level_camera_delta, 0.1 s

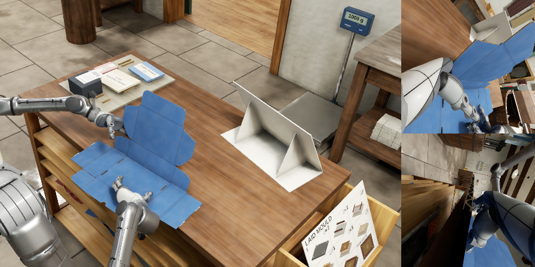R -191 1175 1116, 22 39 89, -94 -15 30, 101, tips 9 -6 133, 24 108 136, 6 113 136, -11 113 132. L -242 1069 1301, 55 14 -82, -69 -47 -55, 104, tips 9 10 133, 24 -112 135, 6 -112 135, -12 -113 131. Base. Camera 1189, 3 63 78, 100 -5 0

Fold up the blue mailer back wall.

R499509499499500506499t500501500i500504498m500500500r500500500 L501501499500500500500t500500500i500501501m500500500r500499500 B500500500
